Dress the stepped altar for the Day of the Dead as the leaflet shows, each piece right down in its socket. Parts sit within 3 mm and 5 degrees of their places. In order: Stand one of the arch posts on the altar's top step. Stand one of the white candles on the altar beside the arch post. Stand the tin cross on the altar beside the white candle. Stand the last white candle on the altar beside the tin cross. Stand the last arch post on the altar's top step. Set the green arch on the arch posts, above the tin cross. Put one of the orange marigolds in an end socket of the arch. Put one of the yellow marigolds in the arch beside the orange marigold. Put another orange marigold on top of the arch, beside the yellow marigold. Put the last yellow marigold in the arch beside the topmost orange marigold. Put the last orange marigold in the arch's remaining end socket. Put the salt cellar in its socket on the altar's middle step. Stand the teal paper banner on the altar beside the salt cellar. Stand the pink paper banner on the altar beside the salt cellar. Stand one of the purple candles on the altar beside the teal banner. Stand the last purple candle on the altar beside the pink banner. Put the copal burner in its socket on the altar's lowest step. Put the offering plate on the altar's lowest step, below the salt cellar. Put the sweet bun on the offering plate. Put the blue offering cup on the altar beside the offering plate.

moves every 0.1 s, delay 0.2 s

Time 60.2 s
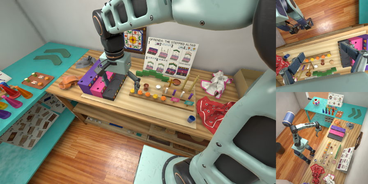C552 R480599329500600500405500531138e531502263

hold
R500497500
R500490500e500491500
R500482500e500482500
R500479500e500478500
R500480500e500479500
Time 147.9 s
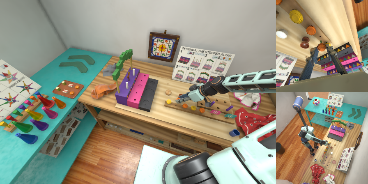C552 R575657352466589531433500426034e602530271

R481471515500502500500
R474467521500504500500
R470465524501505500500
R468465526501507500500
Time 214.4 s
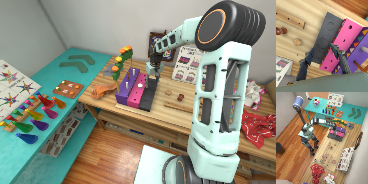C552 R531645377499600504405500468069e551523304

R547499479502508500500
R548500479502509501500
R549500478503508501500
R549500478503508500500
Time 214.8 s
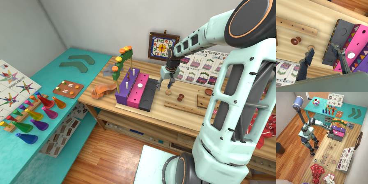C552 R552645367499600508402500479069e559517294

R548500478503509500500e519493480
R548501479503509500500
R548501479503509500500
R548502479503509500500
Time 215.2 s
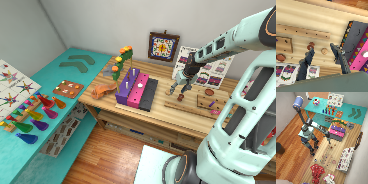C552 R573645357499599513400500492069e567514285

R549502478503509499500
R548502479503508499500
R547502479502508500500
R548503479502509500500
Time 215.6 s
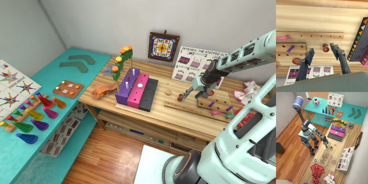C552 R594646348501598518400500505069e574513278

R549504479503508499500
R548505479503507499500
R549505479503507499500
R548505479502507499500
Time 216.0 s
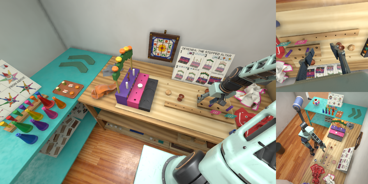C552 R618647337504597522402500519069e583515271

R548506479502507499500
R548508480502506499500
R549509480502505498500
R544511483
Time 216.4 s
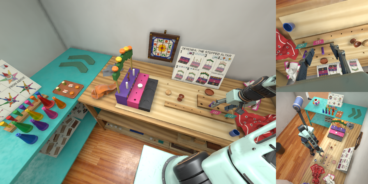C552 R640650328507597525404500528069e594520265

R538513486
R528517492
R515520500
R506522504
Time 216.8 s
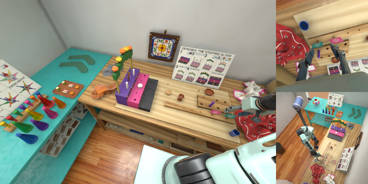C552 R655655322508596526405500530069e603528262

R502521505
R501516505
R500510503
R500505501
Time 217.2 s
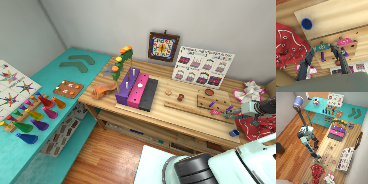C552 R658665324508596526405500530069e608533265

hold
R500500501
hold
hold
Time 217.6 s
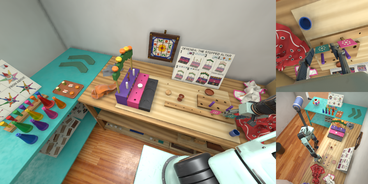C552 R658666324509596526405501530069e608534266

hold
hold
R500501500
hold
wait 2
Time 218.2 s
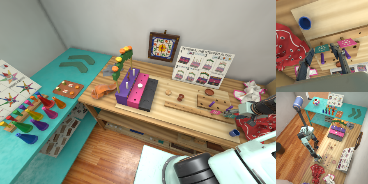C552 R658666324509596526405501530069e608534266

R500500500500500500484
hold
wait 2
R500500500500500500496
hold
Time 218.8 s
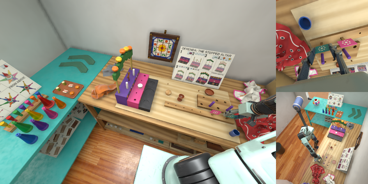C552 R658666324509596526405501530055e608534266

R500496500
R500491500
R500482500
R499472501
R492465505500499501500
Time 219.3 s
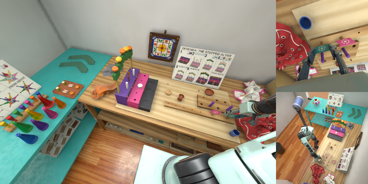C552 R658661324509596526405501530055e606532265

R483460511500496501500
R474462518500492500500
R465468524500489500500
R459477526500487501500
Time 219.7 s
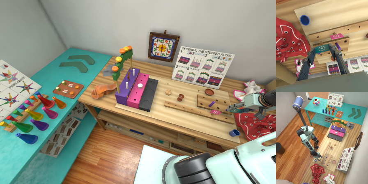C552 R651646329507596527403501525055e598523263

R457482527500486501500
R456486527500486500500
R455489527500485500500
R452491528500483501500
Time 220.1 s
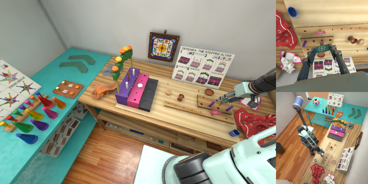C552 R633637341502596527400501505055e589517266

R454493527500483501500e494499506
R453494527500483500500e495500508
R452495527500482500500e495501511
R452496526500482501500
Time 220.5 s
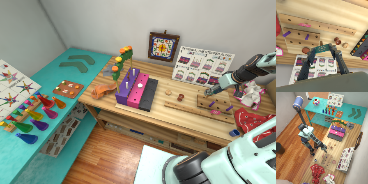C552 R609633354494596526403501476055e585516269

R452497526501482501500
R453498526501482501500
R452499526500482501500
R452500526500482500500
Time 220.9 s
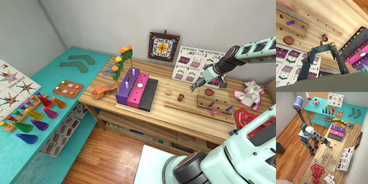C552 R588632366486596524414500450055e583517276

R452500525501482500500
R451500525501482500500
R451501524500483500500
R451501525500483500500
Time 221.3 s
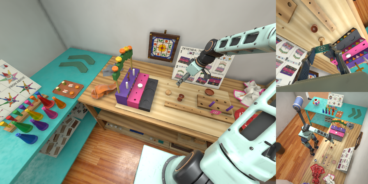C552 R567632377481596519430500428055e581521286

R451502525501484501500
R452503524501485501500
R452504524501485500500
R451504524500486500500
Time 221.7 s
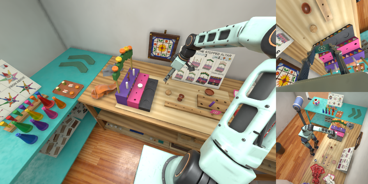C552 R546633388476596514450500413055e577528298

R452505524500488500500
R451506524501490500500
R452508523501492500500
R454509521501494500500
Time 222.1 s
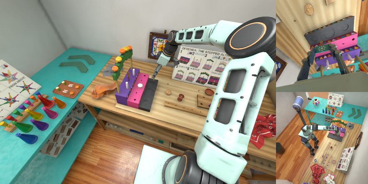C552 R527635397475596509465500406055e568537312

R461511519
R472513514
R486514507
R495513502
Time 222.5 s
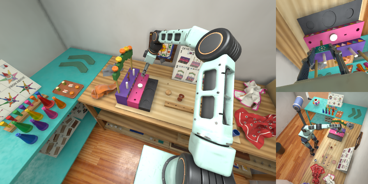C552 R509641405475596508470500405055e557546321

R499509500
R500506500
R501503500
R501501500
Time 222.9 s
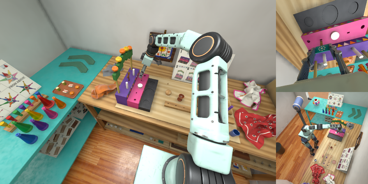C552 R509645406474596509470500405055e556548322

hold
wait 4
R500500500499500500500
hold
hold
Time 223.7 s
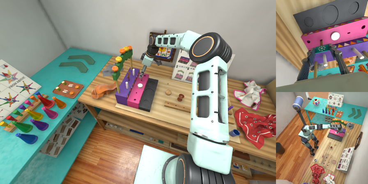C552 R509645406474596508469500405055e556549323

hold
R500502500
R500503499
R501504499
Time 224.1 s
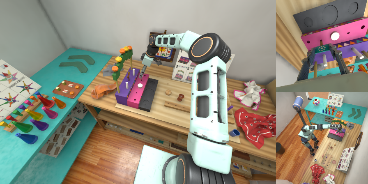C552 R509645406474596508470500405055e556549323

R501504500
R500506500500499500500
R500507500
R500509500
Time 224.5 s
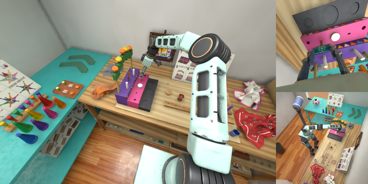C552 R509647406474596508470500405055e556550323

R500510499
R500507499
hold
hold
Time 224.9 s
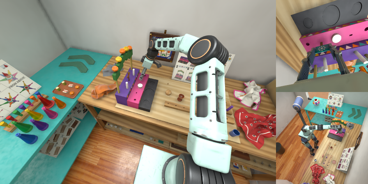C552 R509651405474596508470500405055e556551324

hold
R499500500500500500514
hold
hold
hold
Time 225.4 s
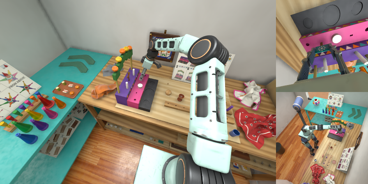C552 R509651405474596508470500405065e556551324

R501496500
R503491499
R506482498e508493495
R511473496e511487491
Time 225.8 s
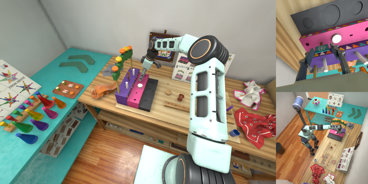C552 R509649405474596508470500405069e557550323

R520470490500503500500e514477484
R532474481500507500500e520470476
R541480474499510501500e524467470
R545486471499513501500e523468467
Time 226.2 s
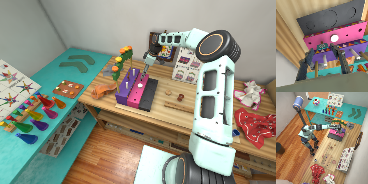C552 R516639402475596509467501406069e563541316

R545491471499515500500e519471466
R544495471499517500500e515474466
R544497472499518500500e511477468
R544499472499518500500e508479469
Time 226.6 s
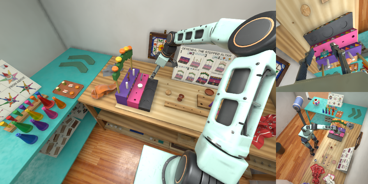C552 R535633389477596515448500415069e572527301

R543500473499518500500e506481471
R541500474499518499500e503484474
R540501474499518499500
R540503474500518500500
